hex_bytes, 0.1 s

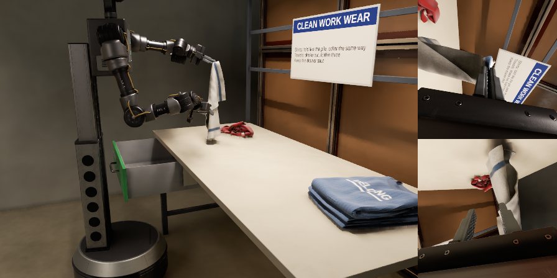R -10 308 1805, 44 45 78, -87 0 49, 44. L 22 39 2015, 90 41 15, 41 -91 7, 4. Base. Camera 1340, 0 24 97, 100 1 0

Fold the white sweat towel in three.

800800800800800800999800800800800800800FFF800800800
